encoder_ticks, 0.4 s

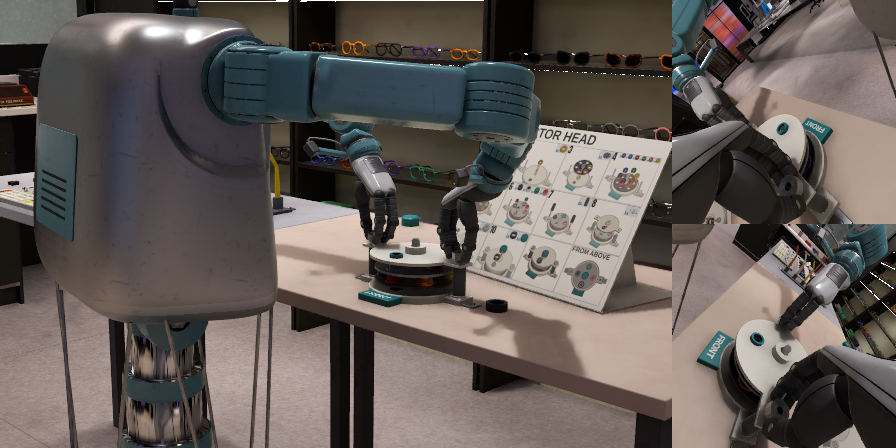R joints 92 49 -104 99 113 -45 -48, 459 -157 947, 0 0 -100, 10 99 0, 19, tips 15 30 124, 24 63 125, 6 64 125. L joints 94 32 -108 103 103 -38 -30, 418 32 946, 0 0 -100, 1 100 0, 18, tips 15 -30 124, 24 -63 125, 6 -63 125. Torso joints 343. Base. Camera -569 -1442 1340, 51 83 -21, 85 -52 0
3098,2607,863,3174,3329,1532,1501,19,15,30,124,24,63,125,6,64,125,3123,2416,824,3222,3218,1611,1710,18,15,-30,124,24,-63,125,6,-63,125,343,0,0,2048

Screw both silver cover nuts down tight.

3184,2642,740,3327,2930,1677,2158,4,17,44,120,23,58,123,6,58,122,3052,2342,929,3053,3397,1359,1258,3,15,-44,120,23,-56,123,6,-57,123,342,0,0,2048
